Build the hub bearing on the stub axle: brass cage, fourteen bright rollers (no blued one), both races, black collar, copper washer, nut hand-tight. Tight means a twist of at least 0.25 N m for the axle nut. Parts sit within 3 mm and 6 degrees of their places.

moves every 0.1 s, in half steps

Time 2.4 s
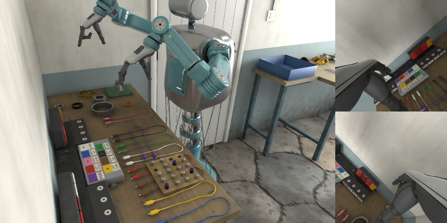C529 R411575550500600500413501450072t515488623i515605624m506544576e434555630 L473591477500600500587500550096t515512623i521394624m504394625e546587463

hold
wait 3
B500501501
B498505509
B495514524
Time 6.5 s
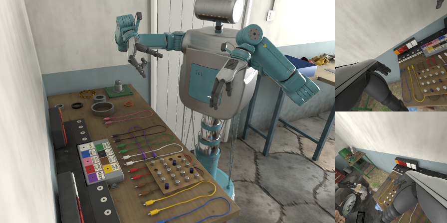C529 R489575478587539470454548425072t515488623i515605624m506544575e449577574 L550591439500600500562500579096t515512623i521394624m504394625e624587454

R493446509495526384500
R463436514499528377500
R430436520503528370500
R397442527505528364500
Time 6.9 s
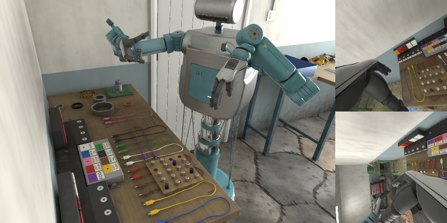C529 R482560480582467454489571430072t515488623i515605624m506544575e447594584 L550591439500600500562500579096t515512623i521394624m504394625e623587454

R367456538506526358500
R341476549507526355500
R321500560507524355500
R312528572504522354500
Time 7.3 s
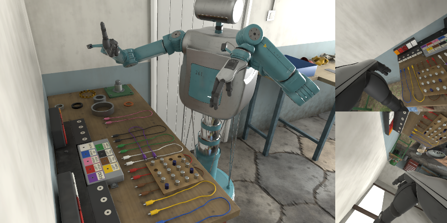C529 R446552489505419441547554430072t515488623i515605624m506544575e448607600 L550591439500600500562500579096t515512623i521394624m504394625e623587454

R312558585502522353500
R324584594497522354500
R342598605491524354500
R358598614480526355500
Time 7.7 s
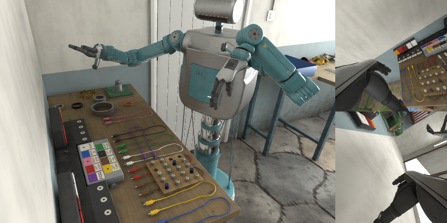C529 R406570510424461449559488420072t515488623i515605624m506544575e452613618 L550591439500600500562500578096t515512623i521394624m504394625e623587454

R372574622466532362500
R386550626455542379500
R399542630457550403500
R413554633466554420500
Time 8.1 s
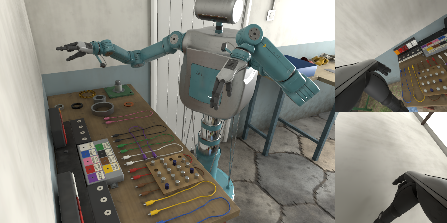C529 R378587541409535478492432427072t515488623i515605624m506544575e456616626 L551591439500600500562500579096t515512623i521394624m504394625e624587454

R429566634474556428500
R449574631478554431500
R468578628480552436500
R487580621482550439500
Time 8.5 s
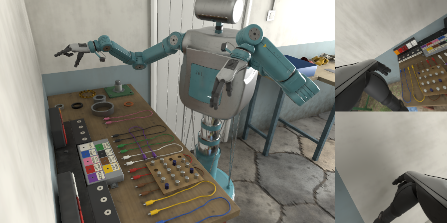C529 R370605570432574499436440452072t515488623i515605624m506544575e459620629 L550591439500600500562500579096t515512623i521394624m504394625e623587454

R502576613483546443500
R513572601484544448500
R523568589485540450500
R530560579488536455500
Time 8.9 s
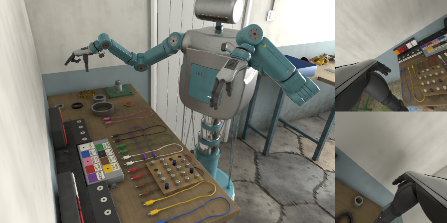C529 R375620591465594504407467482072t515488623i515605624m506544575e462623630 L550591439500600500562500579096t515512623i521394624m504394625e623587454

R534552570490532460500
R535546560491528464500
R532538548492522469500
R529530539495518474500
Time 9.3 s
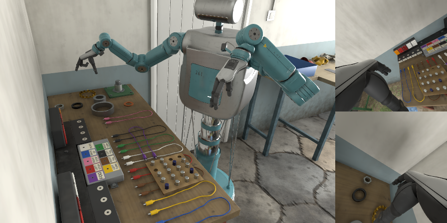C529 R382629601488599501401488500072t515488623i515605624m506544575e464625631 L551591439500600500562500579096t515512623i521394624m504394625e623587454

R525522530497514481500
R519516522498512485500
R513510514499508489500
hold
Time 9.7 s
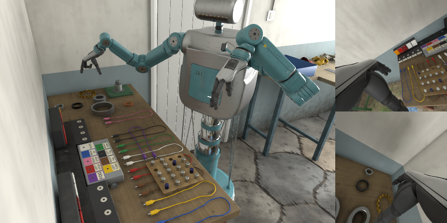C529 R387633606500600500400500510072t515488623i515605624m506544575e465626632 L550591439500600500562500579096t515512623i521394624m504394625e623587454

hold
R500500500
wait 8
R499500504t500501501i500494502
R498502508499500502500t500507502i500487502
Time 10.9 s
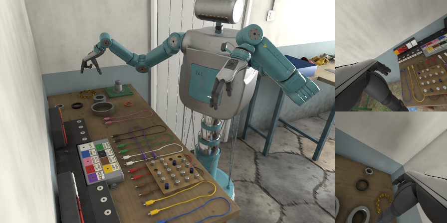C529 R387633607500600500400500510070t515488623i515602625m506544575e465626632 L550591439500600500562500579096t515512623i521394624m504394625e623587454

R496510513501498504500t500511501i500484501
R497518520501498504500t500512501i500488500
R495528524500498506500t500511500i500491500
R494538528500498506500t500510500i500489500
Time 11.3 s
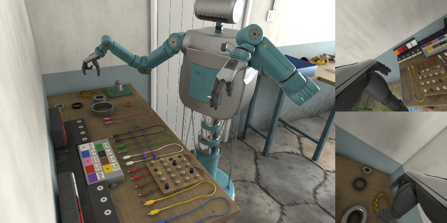C529 R386636611497600500400497508049t515501625i515587626m506544575e468628634 L550591439500600500562500579096t515512623i521394624m504394625e623587454

R494546529500498506500t500511500i500489500
R494552529500498506500t500511500i500489500
R492556527502498509500t500510500i500488500
R493556525502498509500t500509500i500488500
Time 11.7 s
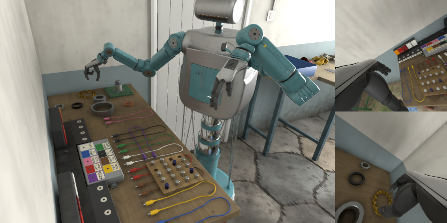C529 R385648617491600500401491506027t515515625i515571626m506543575e475634635 L550591439500600500562500579096t515512623i521394624m504394625e623587454

R495556526500498506500t500509500i500494500
R494556528500498506500t500510500i500495500
R494554528500496506500t500504500
R494554528500496506500t500509498i501488497m500500498
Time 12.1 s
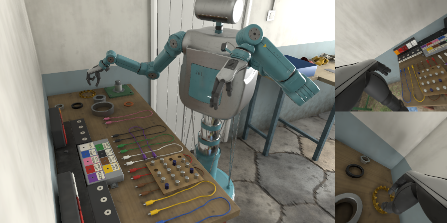C529 R383659622487599500401487504016t515524625i516565626m506543575e481638636 L550591439500600500562500579096t515512623i521394624m504394625e623587454

R494552529500498508500t500503500i500499500m500500499
R494550528502498509500t500506499i500496499
R495542524502498507500t502515496i502489496m500500498
R495534519501498504500t500501500i499504500m500500501
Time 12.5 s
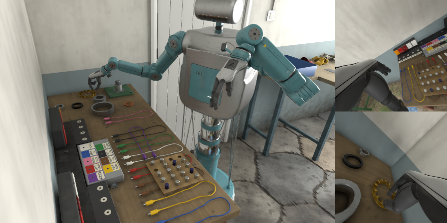C529 R382670629481598501402481502000t516535622i517555623m506544573e485640637 L550591439500600500562500579096t515512623i521394624m504394625e623587454

R496526513
R498520508499500502500
R499512502
R500508500
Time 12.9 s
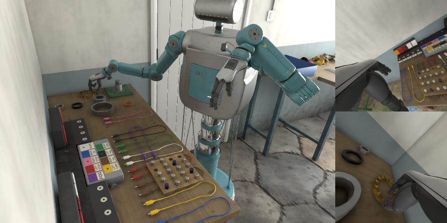C529 R381674630480598500402480502010t515529624i515564625m506544574e486641637 L550591439500600500562500579096t515512623i521394624m504394625e623587454

hold
hold
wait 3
R501506498
R501514496
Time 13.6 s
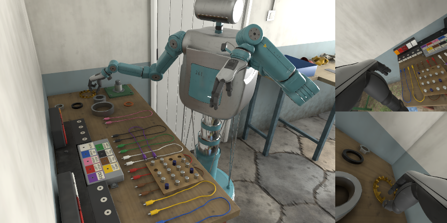C529 R381674630480598500402480502010t515529624i515565625m506544574e486641636 L550591439500600500562500579096t515512623i521394624m504394625e623587454

R501520496500498500500
R499520498
R500514500
hold
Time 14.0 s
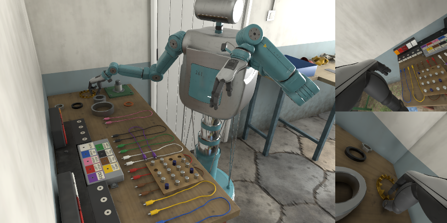C529 R381678629480598500402480501010t515529624i515565625m506544574e486641636 L551591439500600500562500579096t515512623i521394624m504394625e623587454

Rt500502500i500499500
R500504500t500504500i500497500
Ri500496500
Rt500504500
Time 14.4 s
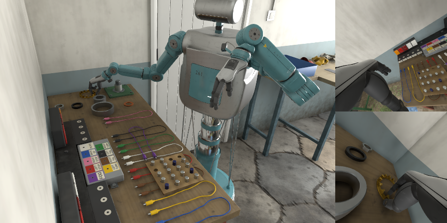C529 R382678629480598500402480501005t515533624i515562625m506544574e486641636 L551591439500600500562500579096t515512623i521394624m504394625e623587454

Rt500503500i501496500
Rt500503500i501496500
Rt500503500
Rt500498500i500496500
Rt500502499i500498499
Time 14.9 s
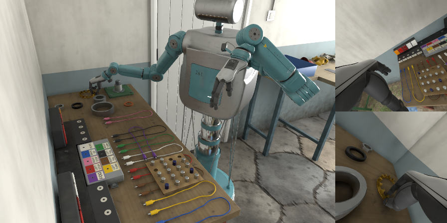C529 R382678629480598500402480501001t515535624i516558625m506544574e486641636 L551591439500600500562500579096t515512623i521394624m504394625e623587454

Rt501508497i501493497m500500498
Rt501515495i502488495m500500497
Rt501515495i502487495m500500497
Rm500500497
Rm500500497
Rm500500497
Rm500500497
hold
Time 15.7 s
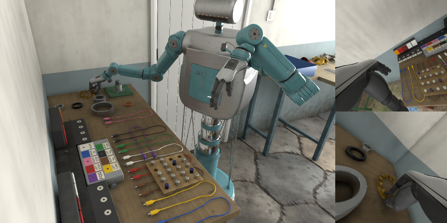C529 R382678629480598500402480501000t515537623i516557625m506544569e486642636 L551591439500600500562500579096t515512623i521394624m504394625e623587454

Rm500500497
R500498500501500504500
R500494500500500506500
R502490501500500508500m500500497
R502490501499500510500
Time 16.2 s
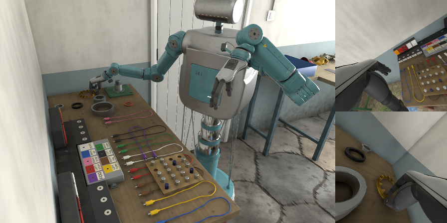C529 R382677629477597500403477501000t515537623i516557625m506544565e488642636 L550591439500600500562500579096t515512623i521394624m504394625e623587454

R502490499501500511500
R502488499501500511500
R502488501499500510500
R502488501499500510500
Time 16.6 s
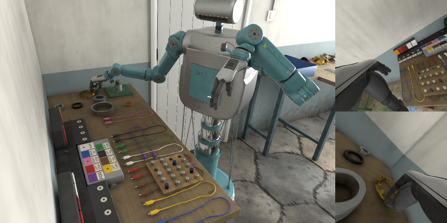C529 R382675629470595501405470501000t514537623i516558625m506544563e491644635 L550591439500600500562500579096t515512623i521394624m504394625e623587454

R502488501499500510500
R502490501502500509500
R500488500500500506500t503512496i503485494m500501499
R500486500
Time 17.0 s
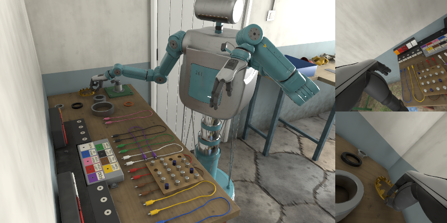C529 R382673629464593501407464501000t514537623i516558625m506544563e493645635 L550591439500600500562500579096t515512623i521394624m504394625e623587454

hold
hold
hold
hold
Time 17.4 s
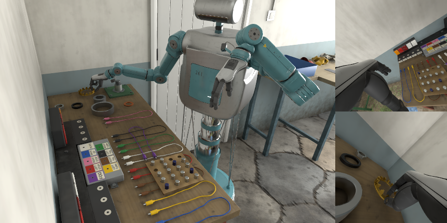C529 R382672629464593501407464501000t515537623i517558625m506545563e493645635 L550591439500600500562500579096t515512623i521394624m504394625e623587454

hold
R510486503
R523474506
R550464516
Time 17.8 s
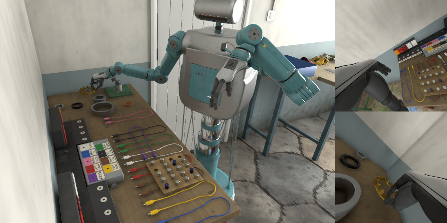C529 R384669630464593501407464501000t515537623i517558625m506545563e495645637 L550591439500600500562500579096t515512623i521394624m504394625e623587454

R574458525
R591452532
R597448533
R599446534
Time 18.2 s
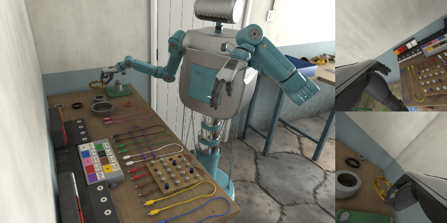C529 R402660636464593501407464501000t515537623i517558625m506545563e510645643 L550591439500600500562500579096t515512623i521394624m504394625e623587454

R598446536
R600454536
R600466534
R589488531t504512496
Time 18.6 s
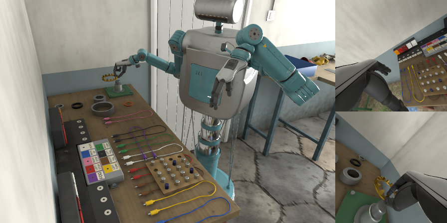C529 R423650643464593501407464501000t515537623i517558625m506545563e530640649 L550591439500600500562500579096t515512623i521394624m504394625e623587454

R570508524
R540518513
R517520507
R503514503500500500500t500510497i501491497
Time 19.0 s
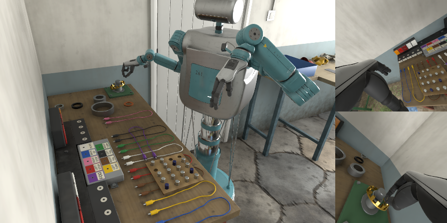C529 R432653646464593501407464501000t517541622i518551623m506545562e541638648 L551591439500600500562500579096t515512623i521394624m504394625e623587454

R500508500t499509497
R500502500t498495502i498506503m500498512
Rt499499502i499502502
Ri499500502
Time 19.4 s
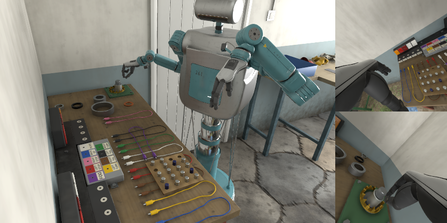C529 R432653647463593501407463501000t516539624i516555625m506543571e541638648 L550591439500600500562500579096t515512623i521394624m504394625e623587454

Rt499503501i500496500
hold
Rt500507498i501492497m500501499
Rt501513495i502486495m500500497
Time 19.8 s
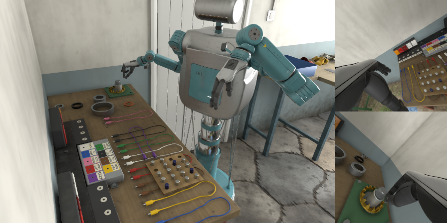C529 R432653647464593501407464501000t515541625i517552625m506544574e541638648 L550591439500600500562500579096t515512623i521394624m504394625e623587454

R494500498501500498500t501512496i502488496
R483500493500500494500t501502498i501498498m500499499
R461500485499500487500t500489500i499513501m500500502
R434502477499500481500t500485500i498517501
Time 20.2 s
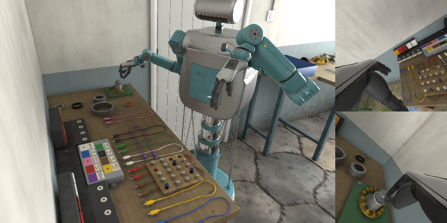C529 R427654644470595500405470501000t515537624i516557626m506543573e535639649 L551591439500600500562500579096t515512623i521394624m504394625e623587454

R413504469499500475500i499514500
R400510464500500471500i499506499
R400520464500500469500t500498500
R411536469501500473500
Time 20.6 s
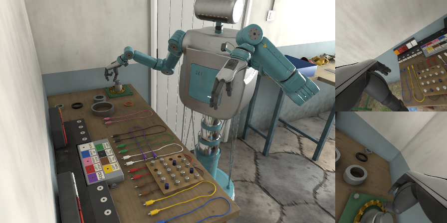C529 R409657638488599500401488501013t515527624i515566625m506543574e505636653 L550591439500600500562500579096t515512623i521394624m504394625e623587454

R430554476502500480500
R455572483499500487500
R475574491500500494500
R491558495
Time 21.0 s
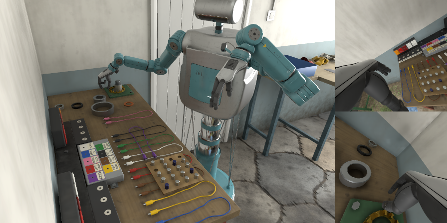C529 R399671634500600500400500501013t515527624i515566625m506543574e493635650 L550591439500600500562500579096t515512623i521394624m504394625e623587454

R500534500500500500500
R504514501
R507502504
R509498507
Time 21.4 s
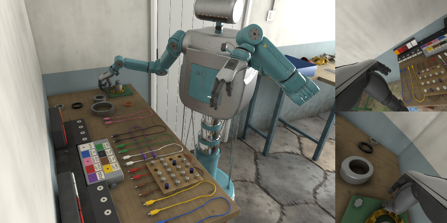C529 R400674635500600500400500501013t515527624i515566625m506543574e494636649 L550591439500600500562500579096t515512623i521394624m504394625e623587454

R511500505
R509502505
R508502502
R506500502
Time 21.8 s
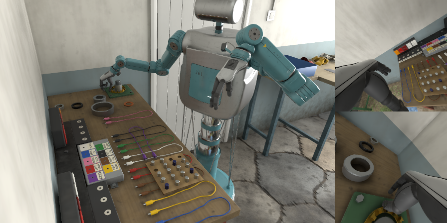C529 R401674636500600500400500501012t515528624i515566625m506543574e496637649 L550591439500600500562500579096t515512623i521394624m504394625e623587454

R506500502
R506500502
R506500502
R506500502
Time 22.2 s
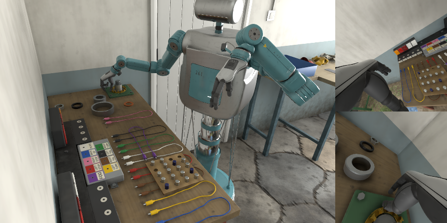C529 R403674636500600500400500501012t515528624i515566625m506543574e497637650 L550591439500600500562500579096t515512623i521394624m504394625e623587454

R506500502
R506500502
hold
R504500501
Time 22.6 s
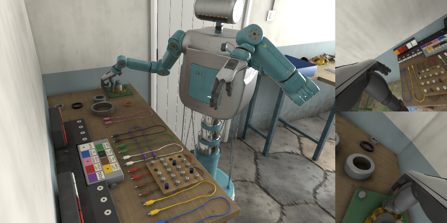C529 R403674636500600500400500501011t515529624i515566625m506543574e498637650 L550591439500600500562500579096t515512623i521394624m504394625e623587454

R504500501
Rt500497501
hold
R502500501
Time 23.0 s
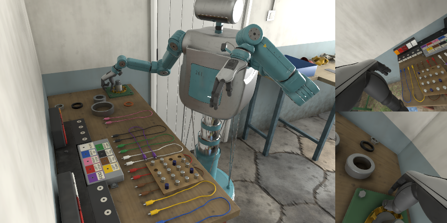C529 R404674636500600500400500501011t516529624i515566625m506543574e498637650 L550591439500600500562500579096t515512623i521394624m504394625e623587454

R501500498t499496501
R493502496t499495500
R490494493t499495500
R493478494t499497500
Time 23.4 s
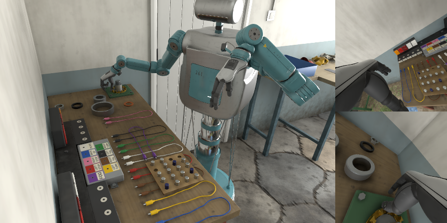C529 R403673635500600500400500502015t515525625i515566625m506543574e497637650 L550591439500600500562500579096t515512623i521394624m504394625e623587454

R497462497t499500500
R500452500t500502500
R500456500t500503500
R500470500
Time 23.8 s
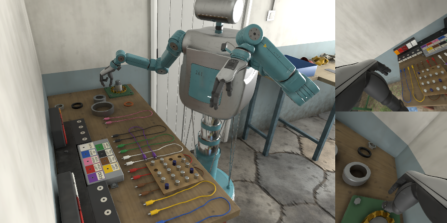C529 R402664635500600500400500501013t515527625i515566625m506543574e495635651 L551591439500600500562500579096t515512623i521394624m504394625e623587454

R498484499
R500492500
R500498500
hold
hold
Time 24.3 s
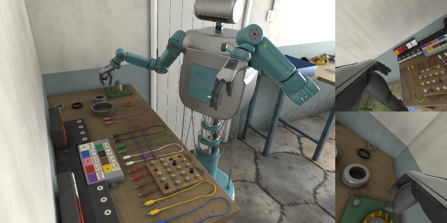C529 R402663635500600500400500501012t515527625i515566625m506543574e494634652 L550591439500600500562500579096t515512623i521394624m504394625e623587454

hold
B501501503
B503503515
B505505531
R501498498 B507508546
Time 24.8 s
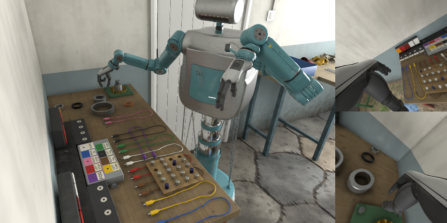C529 R401663629500600500400500498012t515527625i515566625m506543574e491634646 L555591438500600500559500580096t515512623i521394624m504394625e629587455

B509511558
B511512565
B511512566
B510512561
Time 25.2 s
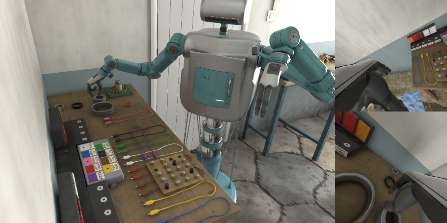C529 R395663585500600500402500478012t515527625i515566625m506543574e481634623 L585591429500600500542500591096t515512623i521394624m504394625e653587461

B509510553
B507507541
B504504525
hold
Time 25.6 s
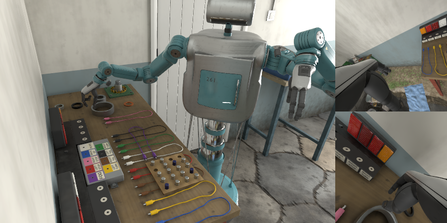C529 R396663557500600500406500466012t515527625i515566625m506543574e476634606 L605591427500600500530500596096t515512623i521394624m504394625e668587467

hold
hold
hold
hold
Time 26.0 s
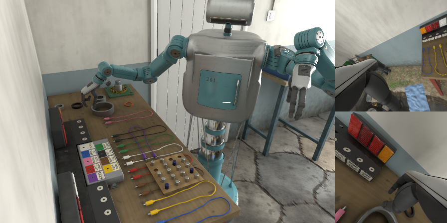C529 R396663558500600500406500466012t515527625i515566625m506543574e476634606 L605591428500600500530500595096t515512623i521394624m504394625e668587467

hold
hold
R508496492500498500500
R520490481500494500500
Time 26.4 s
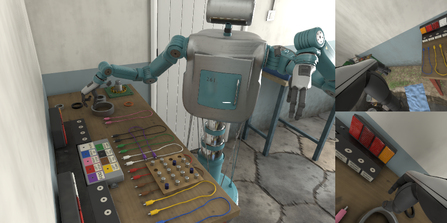C529 R398662556500600500406500465012t515527625i515566625m506543574e477634606 L605591428500600500530500595096t515512623i521394624m504394625e668587467

R542490462498486499500
R559492444498480499500
R573498431499478498500
R579500425499476498500
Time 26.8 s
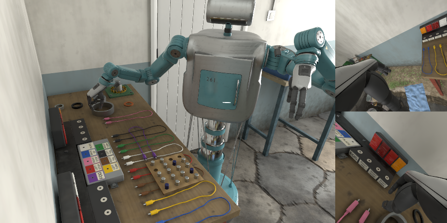C529 R411661544501600499412500452012t515527625i515566625m506543574e479636606 L605591428500600500530500595096t515512623i521394624m504394625e668587467

R580502423499474498500
R579504425498474499500
R579506425496474499500
R581506425497474497500
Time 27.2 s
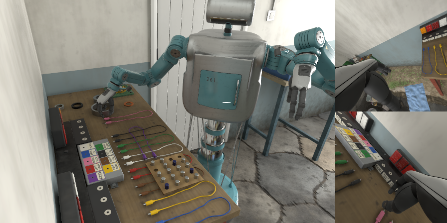C529 R428662527501600498423500436012t515527625i515566625m506543574e481639603 L605591428500600500530500595096t515512623i521394624m504394625e668587467

R581506425497474497500
R579506425499476498500
R580506423499476498500
R580506423497474497500
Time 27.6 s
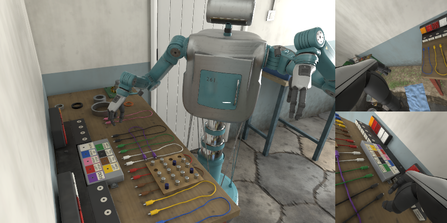C529 R443663513503600498434500425012t515527625i515566625m506543574e479641597 L605591428500600500530500595096t515512623i521394624m504394625e668587467

R579506425497474497500
R579506425496474499500
R579508425498474499500
R581508425499476498500
